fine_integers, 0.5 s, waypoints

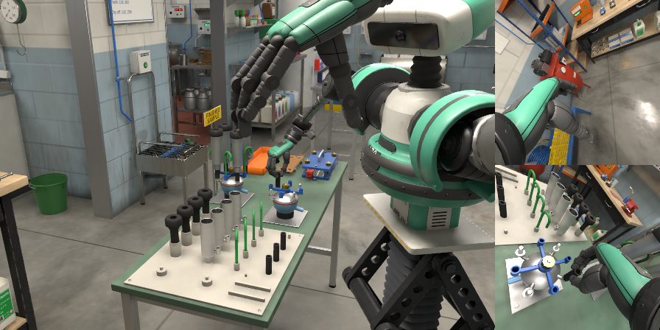R 181 -724 153, 4 5 -100, 95 30 5, 11, tips 15 34 124, 23 60 125, 6 60 124, -10 43 56, -22 42 51. L 382 458 669, 0 1 -100, -100 0 0, 96, tips 15 12 123, 21 -106 124, 4 -106 125, -13 -107 122, -28 -104 102. Base. Camera 486 902 780, -11 -94 -34, -99 11 -1
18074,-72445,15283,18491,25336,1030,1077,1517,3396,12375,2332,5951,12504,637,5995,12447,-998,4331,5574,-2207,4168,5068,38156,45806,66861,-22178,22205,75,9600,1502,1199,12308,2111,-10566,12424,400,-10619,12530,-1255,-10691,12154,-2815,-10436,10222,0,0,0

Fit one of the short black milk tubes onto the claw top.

18062,-72392,17132,18490,25340,1045,1718,1497,3004,12394,2370,6209,12513,640,6236,12457,-1009,4353,5562,-2149,4180,5141,38182,45818,66852,-22179,22206,76,9600,1502,1199,12308,2111,-10566,12424,400,-10619,12530,-1255,-10691,12154,-2815,-10436,10223,2,-1,3
